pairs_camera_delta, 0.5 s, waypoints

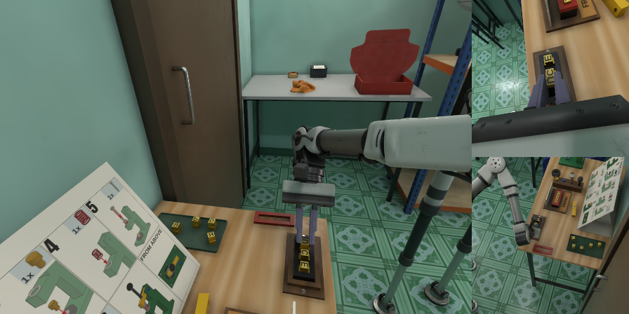R 151 177 544, -12 96 -25, -97 -6 23, 15. Base. Camera 491, -6 -86 -50

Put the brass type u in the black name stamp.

position x=+0 y=+12 z=+5 rotation rx=+0.2 ry=+0.1 rz=+0.4 grip=-15 | base forward=+1 left=-1 turn_left=+0.0
